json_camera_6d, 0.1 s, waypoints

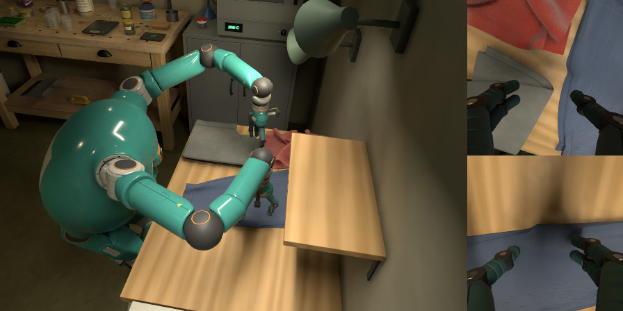R 78 189 1168, -2 75 66, -100 -7 4, 71, tips 0 -45 146, 12 44 147, -12 43 147. L 94 -61 1359, -3 76 65, 24 64 -73, 71, tips 0 45 146, 12 -44 147, -12 -44 147. Base. Camera 1783, 3 -75 -66
{"right": {"position": [0.078, 0.189, 1.168], "rotation": [-0.073, 0.658, -0.749, -0.997, -0.066, 0.039], "gripper": 0.071, "thumb": [0.000, -0.045, 0.146], "index": [0.012, 0.044, 0.147], "middle": [-0.012, 0.043, 0.147]}, "left": {"position": [0.094, -0.061, 1.359], "rotation": [0.970, -0.139, 0.200, 0.242, 0.638, -0.731], "gripper": 0.071, "thumb": [0.000, 0.045, 0.146], "index": [0.012, -0.044, 0.147], "middle": [-0.012, -0.044, 0.147]}, "base": [0.000, 0.000, 0.000]}

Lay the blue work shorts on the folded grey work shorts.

{"right": {"position": [0.078, 0.188, 1.168], "rotation": [-0.081, 0.658, -0.748, -0.996, -0.070, 0.046], "gripper": 0.072, "thumb": [0.000, -0.045, 0.146], "index": [0.012, 0.044, 0.147], "middle": [-0.012, 0.044, 0.147]}, "left": {"position": [0.094, -0.061, 1.359], "rotation": [0.963, -0.159, 0.216, 0.267, 0.635, -0.725], "gripper": 0.072, "thumb": [0.000, 0.045, 0.146], "index": [0.012, -0.044, 0.147], "middle": [-0.012, -0.044, 0.147]}, "base": [0.000, -0.001, 0.000]}
